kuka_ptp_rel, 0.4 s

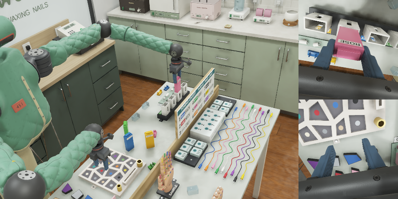R joints 93 31 -116 129 -104 70 23, 513 -22 149, 0 0 -100, 98 -21 0, 50. L joints 84 81 -97 86 90 -77 -8, 692 762 189, 0 0 -100, -23 -97 0, 47. Torso joints 833. Base. Camera 1162 -902 1246, -31 76 -57, 94 32 -9

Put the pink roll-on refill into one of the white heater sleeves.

L: PTP_REL {A1 -3.54, A2 -1.29, A3 -0.59, A4 -1.57, A5 -0.06, A6 3.84, A7 -0.14}
L: GRIP(41.5)
